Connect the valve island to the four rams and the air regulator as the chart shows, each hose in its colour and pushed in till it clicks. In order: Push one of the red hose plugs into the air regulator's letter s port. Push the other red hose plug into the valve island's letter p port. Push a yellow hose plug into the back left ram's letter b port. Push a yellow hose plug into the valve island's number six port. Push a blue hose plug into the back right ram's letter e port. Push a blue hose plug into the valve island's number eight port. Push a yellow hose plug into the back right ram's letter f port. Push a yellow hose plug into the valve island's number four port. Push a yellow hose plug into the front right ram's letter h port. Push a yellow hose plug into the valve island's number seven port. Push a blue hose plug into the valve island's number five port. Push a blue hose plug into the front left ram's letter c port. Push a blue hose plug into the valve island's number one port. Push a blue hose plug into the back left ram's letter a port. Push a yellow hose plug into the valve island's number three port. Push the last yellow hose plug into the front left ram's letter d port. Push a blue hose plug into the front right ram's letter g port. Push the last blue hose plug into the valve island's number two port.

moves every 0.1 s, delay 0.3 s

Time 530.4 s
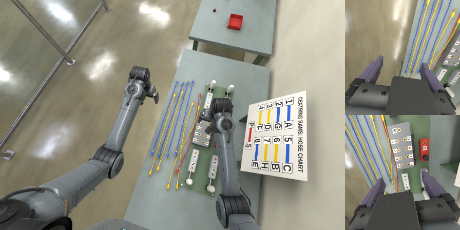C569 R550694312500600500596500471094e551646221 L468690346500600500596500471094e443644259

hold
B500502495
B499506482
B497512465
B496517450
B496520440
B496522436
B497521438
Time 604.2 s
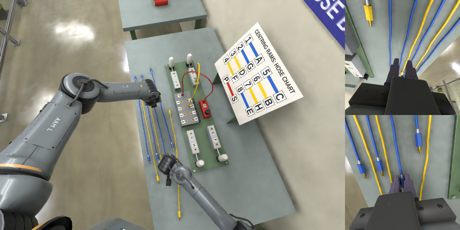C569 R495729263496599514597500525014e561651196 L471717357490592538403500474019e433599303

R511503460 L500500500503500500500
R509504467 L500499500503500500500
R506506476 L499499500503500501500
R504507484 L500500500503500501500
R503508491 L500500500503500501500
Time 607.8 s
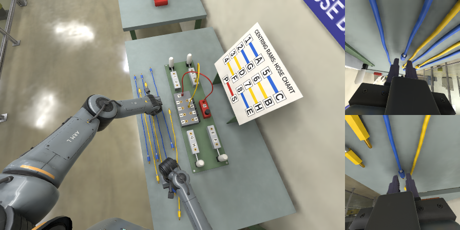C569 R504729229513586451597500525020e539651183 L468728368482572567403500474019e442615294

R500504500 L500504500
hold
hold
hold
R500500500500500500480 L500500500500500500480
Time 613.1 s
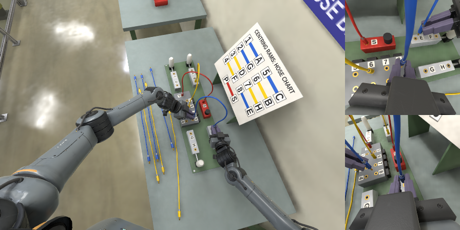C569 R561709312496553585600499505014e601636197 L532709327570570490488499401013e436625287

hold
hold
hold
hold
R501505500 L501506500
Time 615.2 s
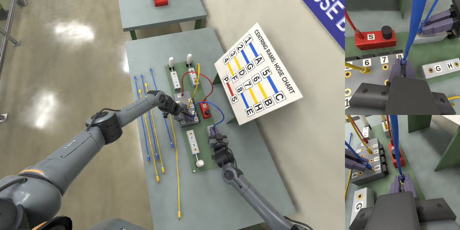C569 R561717312496552585600500506014e597639198 L532717327571570490487499401013e445625285

R500509497 L497508500
hold
R500504498 L498504499
R500501499 L499501499
R500500499 L500500499
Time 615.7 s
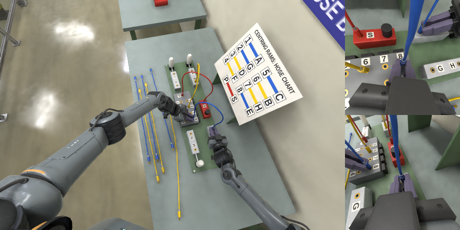C569 R561719312495551586600500506014e595640198 L532719327571569490488498401013e448625285

R500499500 L500499499
hold
hold
hold
R500499500500500500514 L500499500499501500515
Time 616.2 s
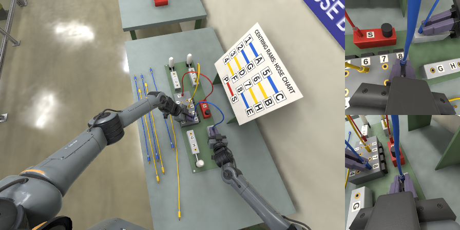C569 R561718312496553585600499506014e596639199 L532719327570570491488499401013e446626285

R500499500500500500506 L500499500499501500506
hold
hold
hold
hold
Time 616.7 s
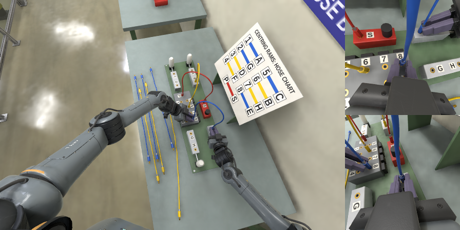C569 R561718312496553585600499506014e596639199 L532719327570570490488498401026e447625285

R500500498 L499499499
R497494490e507497495 L493494500
R492488482 L486488502
R486483475 L482482503
R480480470 L482479502
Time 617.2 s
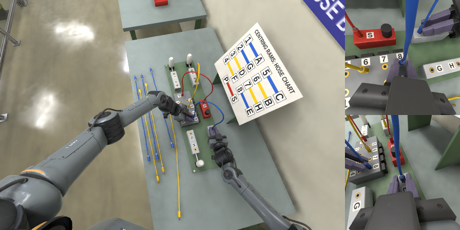C569 R561718312496553585600499505020e596639198 L532718327570570490488498401019e446625285

R477478469 L483479501
R476478471 L484478501
R475478472e500499485 L485478502
R474479472e498500486 L486479502
R473479472e495503486 L487479501
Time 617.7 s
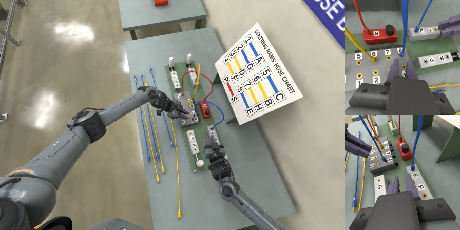C569 R551707296495553585600500506020e601637189 L522708328570571490488498401019e430626286

R474480472e492504486 L487479501
R476482476e491505487 L489482502
R480485480e490505490 L492485502
R485488486 L494488501
R490492490 L495491501
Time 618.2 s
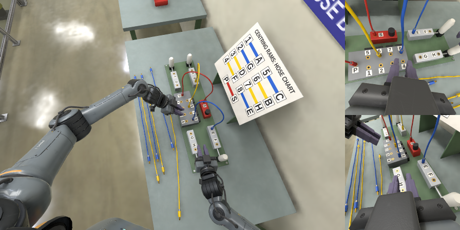C569 R537695281495553585600500506020e600637180 L515696329570571490488498401019e417623286

R495496495
L500499500
hold
hold
R499499500
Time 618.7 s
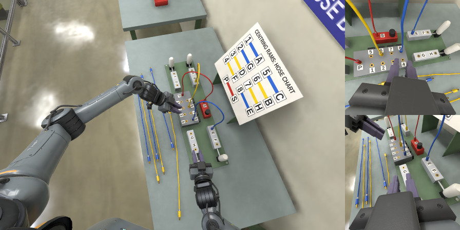C569 R531691275496553585600499506020e596639176 L512691330570571490488498401019e413621287

R500495500e499495500 L500495500e499493501
R500487500e500487500 L500487500e499485501
R500481500e500481500 L500481501e499481500
R500481500e500480500 L500481500e500481499
R500485500e499483501 L500485499e500484499
R500493500e499491501 L500493500e500491500
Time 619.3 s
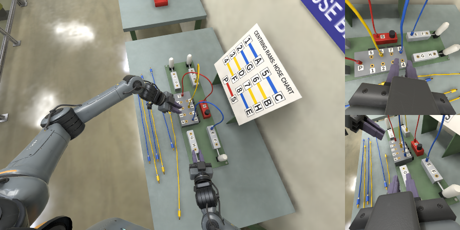C569 R531690275496553585600499505020e596639176 L512691330570570490488498401019e412621287

hold
hold
R500499500 L500499500
hold
hold
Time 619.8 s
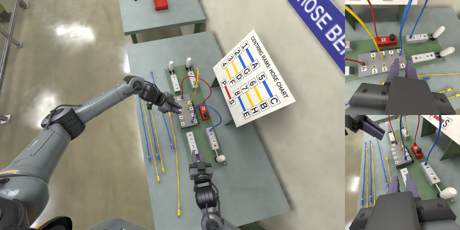C569 R531691275496553585600499505020e596639176 L512691330570571490488498401019e413621287

B496507493
B487519481
B480532469
B476538463
B478536465
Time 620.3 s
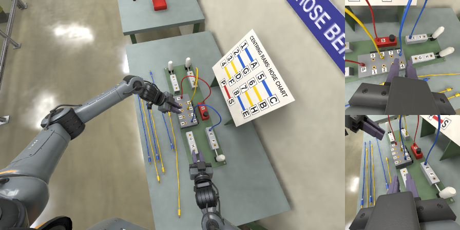C569 R532690275496553585600499506020e597639177 L513691330570570490488498401019e413621286

B483526474
B492512488
hold
hold
hold
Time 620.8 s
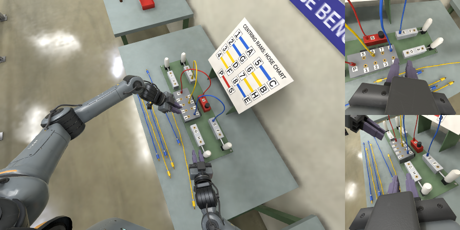C569 R531691275496553585600500505020e597639177 L512691330570571490488498401019e413621287

hold
hold
hold
R499499493 L490498502500503503500
R497497487 L480497503501507506500
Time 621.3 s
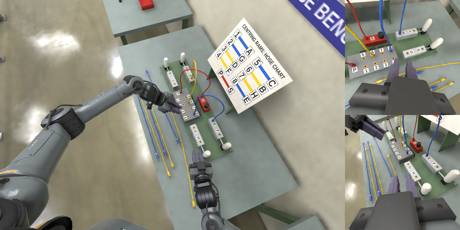C569 R531691275496553585600499506020e596639176 L512691330570571490488498401019e413621287

R495498487500499500500 L476496506502510509500
R494499489 L476498505502512512500
R492500492499498500500 L477498507502513513500
R489502493496496500500 L475500507502514513500
R488505494492496499500 L475502508502514513500
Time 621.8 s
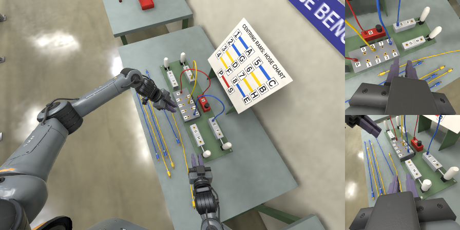C569 R529690270495553585600499506020e596638174 L504690331561578484477498403019e412616290

R487507495488496498500 L476504508502514514500e523475518
R486509497486496498500 L477505509501513514500e527472518
R486510498485496498500 L477506511501513514500e531474515
R485512498485496498500 L478509511501513514500e537479510
R485514498485496498500 L479510511502513513500e541486507
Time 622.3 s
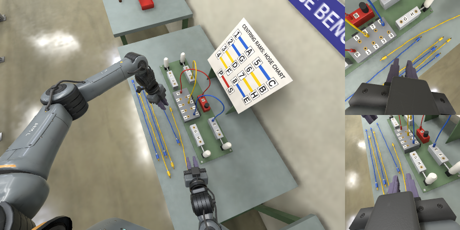C569 R523692266491564576599499513020e595639174 L490691335534590475453493412019e421605300

R486516499485497498500 L481511511503514513500
R485518499485497497500 L482514511503514513500
R485520499485496497500 L484516510504514512500
R486521500485496497500 L486517511506514511500
R486522500485496497500 L487520511508515510500
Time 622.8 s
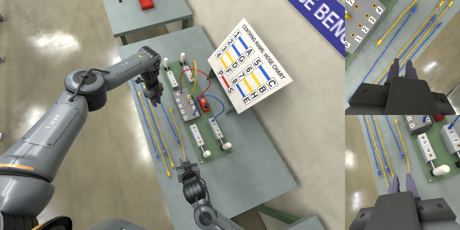C569 R515700266489583554598500520020e590643180 L478697342504596473436482426019e441595304

R486523500486496497500 L489521511510515508500
R486524500486496496500 L489523511511514505500
R487524500486497496500 L491523511512514502500
R490522501486497496500 L494522510514513500500
R491521500486496496500 L496522508514512499500
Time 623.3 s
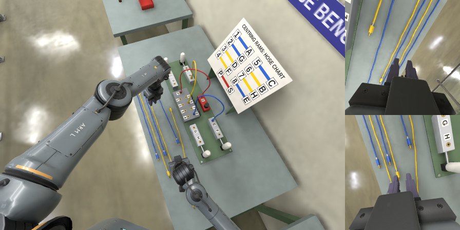C569 R507712266492595529596499527020e572650181 L471706348481598489421478442019e457600299

R492520501486497496500 L496523507514512497500
R494519501487497495500 L497523506515511496500
R494516501487497495500 L498521504514508497500
R497512501488499496500 L500518502512505498500
R499508500491500497500 L501514501509503499500
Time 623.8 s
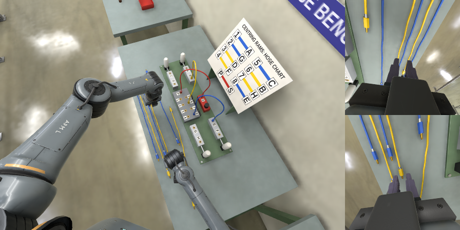C569 R502725266499600502594500533020e552652189 L468719353483597518409492459019e441602302

R500505500493500497500 L500510501506501500500
R500502500 L500505500503500500500
hold
hold
hold
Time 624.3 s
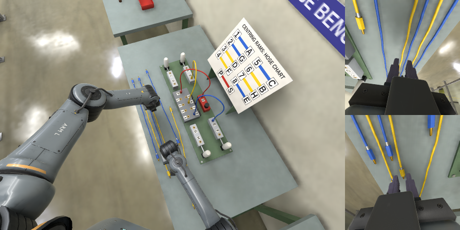C569 R501730266506599484594500535020e543651200 L468727354486592536406500465019e435606300

R500508498
R501516496
R501519494
R501518495
R501515496
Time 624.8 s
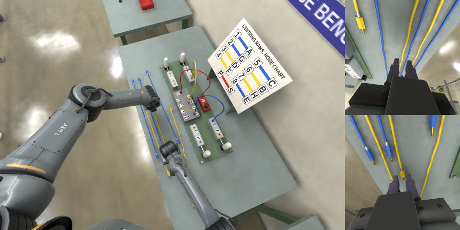C569 R501732266506599484594500535020e542651200 L468727354487592536407500465019e435607300

R501511497
R500508498
R500506500
R500505501
R500503500
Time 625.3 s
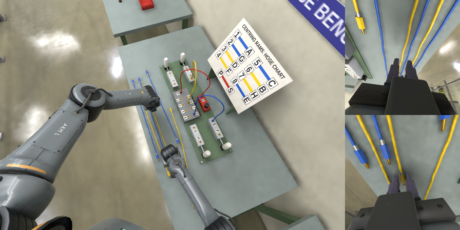C569 R501741263506598484594500535020e542651201 L468727354487592536407500464019e435607300

hold
hold
R500500500500500500480
hold
hold
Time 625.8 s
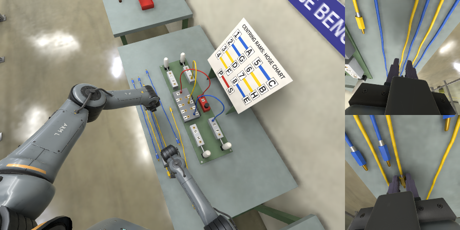C569 R501742263506599484594500535020e541651202 L468727354487592536407500465019e435607300

hold
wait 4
R501495498
R503490494
R506490485
R509493475
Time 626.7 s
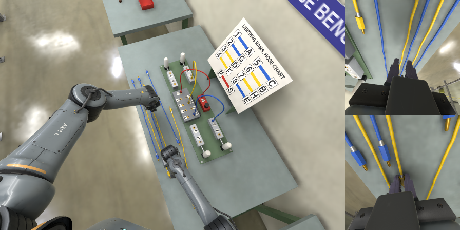C569 R501742263506599484594500535014e541651202 L468727354487592536407500464019e435607300

R512496468
R514498463
R514500461 L500500500501500501500
R514501462
R513503466 L500501500502500501500
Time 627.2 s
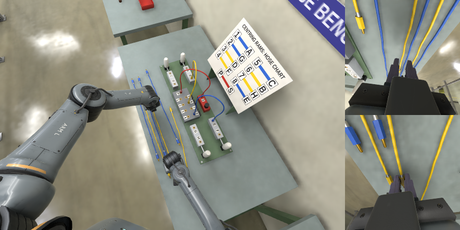C569 R505738253506599484594500535014e548652190 L468727354487592536407500465019e435607300

R510504472 L500500500503500501500
R507506481 L500500500504500501500
R505508488 L499499500504500501500
R502508494 L500499500504500502500
R501506497500500500514 L500499501505500502500
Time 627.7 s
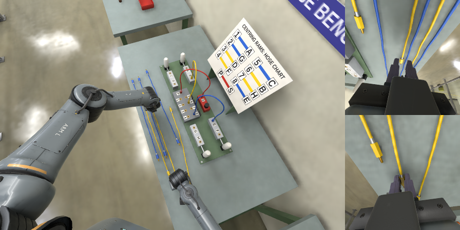C569 R512739234506599484594500535014e558651174 L468727354485591539407500464019e436607299

R501503499500500500506
hold
L500500500
hold
hold
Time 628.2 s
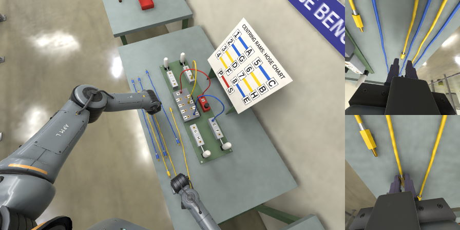C569 R514742230506599484594500535014e559651172 L467726354483587546407500464019e436608299

L500500500501500500500
R500495500499500500500 L500500500504500502500
R499488501498500500500 L500500499508500503500
R499480503494500498500 L501500499508500503500
R498476507489500495500 L499500499505500502500
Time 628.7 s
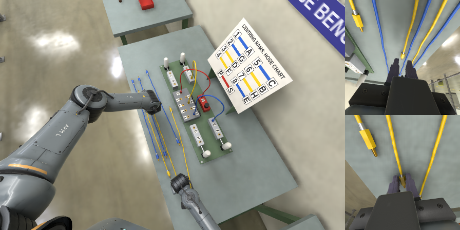C569 R514742230506599484594500535020e559651172 L467726354483587546407500464019e436608299

R496477511488500495500 L499498502504500502500
R495482511489500496500 L499498502503500502500
R497488508491500497500 L501500499502500501500
R498492506494500498500 L500501499502500500500
R499496504 L500500500
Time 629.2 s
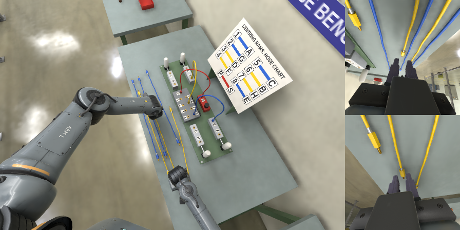C569 R513732233511595471594500535020e553652176 L467726354479580556407500465019e437609298

R499499501499500499500
hold
hold
R502508495496500499500 L496510510502500501500
R504517490492500497500 L492520521505500502500
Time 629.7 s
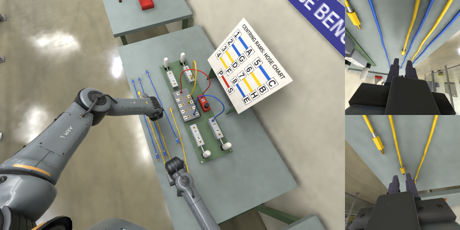C569 R512728236514591462594500535020e548652182 L467726354478579558406500465019e438610298

R505520488490500496500 L492523523506500502500
R504518489490500496500 L493521522506500502500e525532471
R503515493492500497500 L495517515505500502500e523530470
R502511496495500498500 L498512506504500501500e520523473
R501507498497500499500 L504507504e520517476
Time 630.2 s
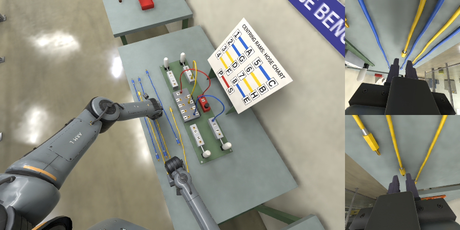C569 R513734232518586453594500535020e545652186 L465733361476575562407500464019e445618292

R500506500 L505506501e519514477
R500505500 L508508498499502499500e511511483
R500503500 L503507497500502499500e501508489
R500502500 L493502500501499501500e496506494
L491500501e496503498
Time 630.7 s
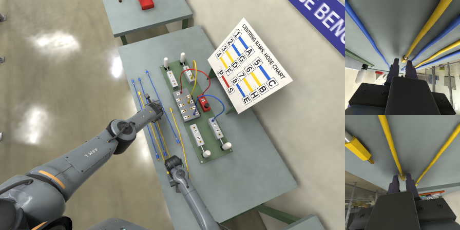C569 R514740230521581445594500535020e542652192 L465739366475571566407501464020e456630278

Le498501500
hold
R500500499500500500480 L501500500500500500480
hold
hold
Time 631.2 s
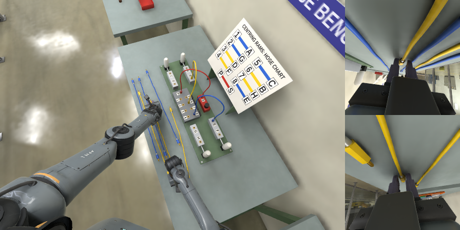C569 R514741230521581445594500535020e542652192 L464741365475571566407500464019e456632275

hold
hold
hold
hold
hold
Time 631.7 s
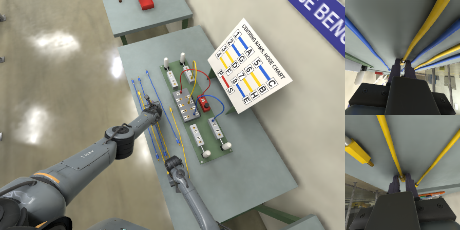C569 R514741230521581445594500535015e542652192 L464741365475571566407500464014e456632275

hold
R500497501503500501500 L500499500497500499500e473500510
R500494501505500502500 L500494500495500498500e451498517
R500493501506500502500 L499489500494500498500e454496515
R502488503509502503500 L501484499490499496500e462493513
R506482504513503505500 L502478498486497494500
R507479505515505505500 L501475498485494494500
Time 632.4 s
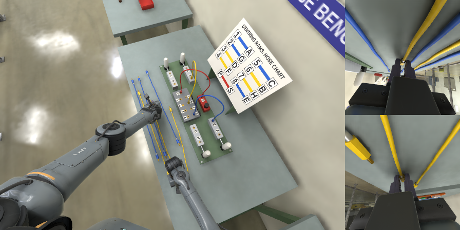C569 R514740230519583448594500535014e544652189 L464739365476574563407500464013e445632278

R508478506515508504500 L501476498485491494500
R509478508514510504500 L502479496486489494500
R510479510513510503500 L502481495486488494500
R510479511513510502500 L503483494486487494500
R511479513513510502500 L504483494487487494500
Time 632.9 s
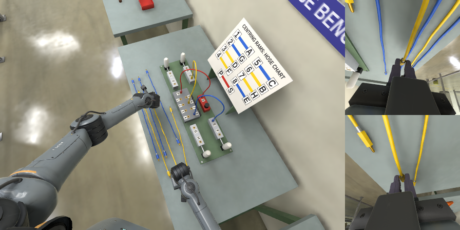C569 R516730232509594468596500527014e553651174 L464728364479588543410500456013e431627285

R512480514513510502500 L506484492487487494500
R512481515513510501500 L506485491487487494500
R513482516513510500500 L508486490487488494500
R514483518513510500500 L509487490487488493500
R514484519513510499500 L510489490488488493500
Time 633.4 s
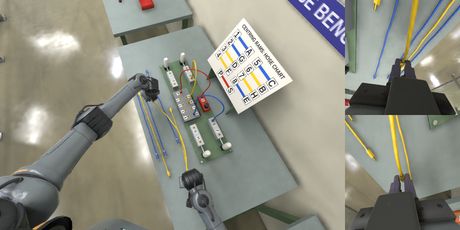C569 R522718239500600492600500508014e562648163 L466718361483597515423497437013e436622289

R513486519513510499500 L510489490488487493500e513483510
R514487520513510498500 L512490489488487493500e507490506
R513489520513509498500 L513492488489488493500e503495503
R515491521512509498500 L514493490490488492500e499500500
R515492521512509498500 L515493490490487492500e498504498
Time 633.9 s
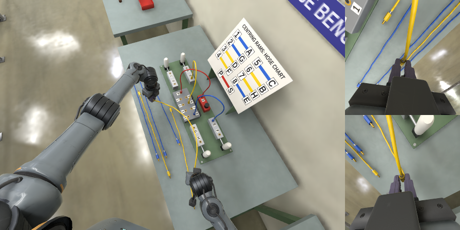C569 R530709249502599517599500488014e578645165 L471711356496599490439489422013e445612295

R514493521512509497500 L515495488490487492500e498509495
R517495521511510496500 L516496489491487491500e497512492
R517497521511510496500e518483557 L516498489492486490500e497510493
R517499521511509495500 L516499489493486490500e495503498
R519500522511509494500 L518500490495486489500e494503499
